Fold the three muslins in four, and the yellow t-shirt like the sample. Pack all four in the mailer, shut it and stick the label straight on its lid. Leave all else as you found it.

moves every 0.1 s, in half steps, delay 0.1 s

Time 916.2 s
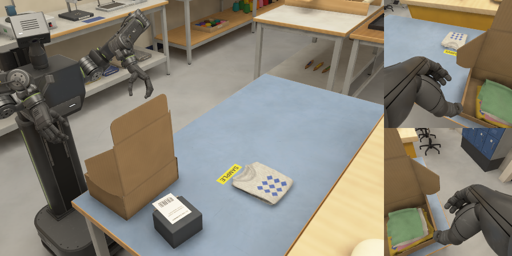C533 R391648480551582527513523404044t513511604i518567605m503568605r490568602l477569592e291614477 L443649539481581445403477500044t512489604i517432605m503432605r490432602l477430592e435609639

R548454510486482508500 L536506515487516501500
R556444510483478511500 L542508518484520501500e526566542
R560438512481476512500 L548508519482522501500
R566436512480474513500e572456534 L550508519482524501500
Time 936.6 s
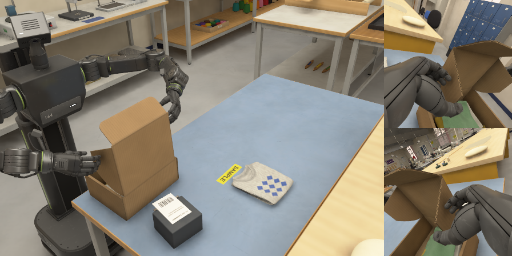C533 R414660460547542578586500449044t512511604i518568605m503568605r489568602l477570591e304653464 L463660517430542442436500577044t512489604i517432605m503432605r490432602l477430592e452651631

R511498523 L479500487i501501501
R508498520i500500501 L483500488i501501501
R508498517 L485498490
R505500511 L489498494
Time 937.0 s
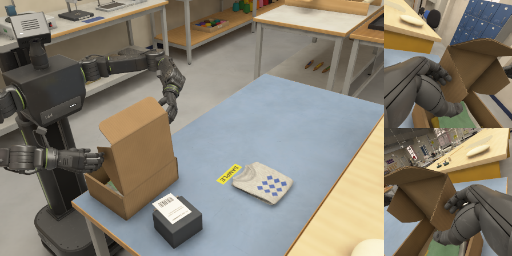C533 R416660463547542578586500449044t512511604i517567606m503568605r489568602l477570591e305653464 L461660515430542442436500577044t512489604i518433606m503432605r490432602l477430592e452650629

Ri501501500
hold
L497500500
Li501499499
hold
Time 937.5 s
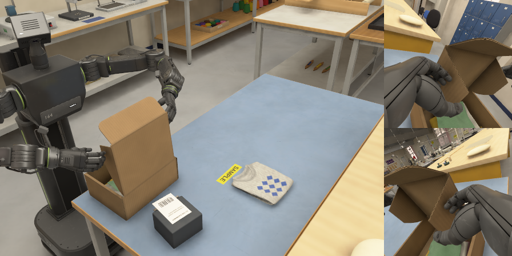C533 R417660464547542578586500449044t512511604i518567606m503568605r489568602l477570591e305653464 L460660514430542442436500577044t512489604i518433606m503432605r490432602l477430592e452650629

L496498501501500501500
R497500506 L494500503
R494502508i500501499 L491502505
R488504511 L488506511
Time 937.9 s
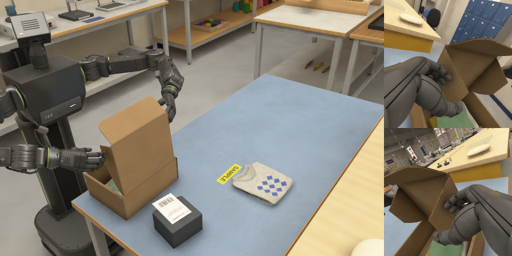C533 R417660464547542578586500449044t512511604i518567606m503568605r489568602l477570591e305653464 L459660514430542442436500577044t512489604i518433605m503432605r490432602l477430592e452650629

R484508515 L484508515
R481510518 L480510516
R480514519e480500499 L478512518i499499501
R480516519i500500501 L477516519
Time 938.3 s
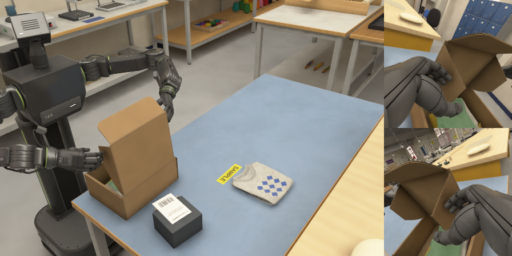C533 R414662467547542578586499449045t512511604i518568605m503568605r489568602l477570591e302654464 L457662516430542442436500577044t512489604i518433605m503432605r490432602l477430592e452650632

R478516518 L477518519
R478518518 L478518518
R478518518 L480518516
R480520519 L481518518
